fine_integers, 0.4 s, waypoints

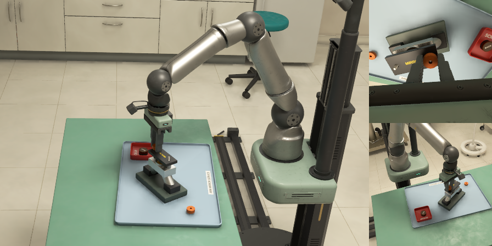R 523 204 143, 0 0 -100, 36 -93 0, 25. Camera 662 1833 1106, -12 -87 -47, -99 10 6
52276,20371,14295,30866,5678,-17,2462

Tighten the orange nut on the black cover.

52278,20373,14195,31169,-3748,-31,0
